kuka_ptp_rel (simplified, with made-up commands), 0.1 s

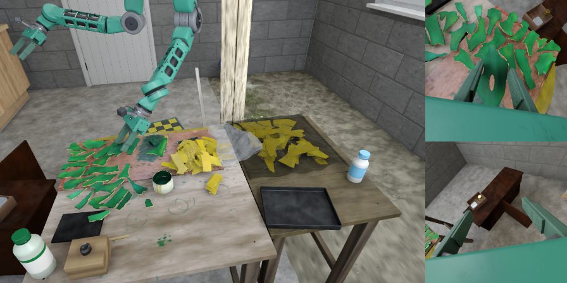R joints 39 -49 47 102 65 -76 147, 422 -384 270, 82 14 -56, 16 -99 -1, 104. L joints 32 -63 34 99 52 -47 130, 285 293 64, 67 -8 -74, -12 -99 0, 50. Torso joints 510. Base. Camera 526 1094 634, -53 -62 -58, -76 65 0

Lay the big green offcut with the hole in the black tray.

L: PTP_REL {A1 2.27, A2 -0.81, A3 0.03, A4 1.20, A5 1.35, A6 -0.83, A7 -1.42}
L: GRIP(49.3)
